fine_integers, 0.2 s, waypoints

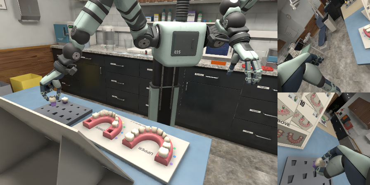R 289 -628 116, 1 -1 -100, 13 -99 1, 12, tips 13 22 104, 13 56 105, 6 38 53, -9 36 47. L 472 46 230, 0 0 -100, -100 0 0, 81, tips 13 10 103, 18 -89 104, 3 -89 105, -11 -90 102. Base. Camera 933 -408 395, -90 19 -39, 20 98 2
28908,-62835,11551,31273,2116,112,1172,1250,2249,10418,1307,5552,10503,573,3810,5267,-885,3599,4671,47168,4558,22983,-22213,22213,44,8060,1261,1027,10332,1775,-8898,10428,337,-8947,10526,-1056,-9014,10208,0,0,0

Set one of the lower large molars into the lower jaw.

30052,-60495,11540,31345,-482,85,0,1368,3684,10024,1485,4244,10100,573,3812,5257,-883,3602,4663,47173,4572,22979,-22220,22222,46,8060,1260,1027,10332,1776,-8897,10428,337,-8946,10526,-1057,-9014,10208,-18,-1,0
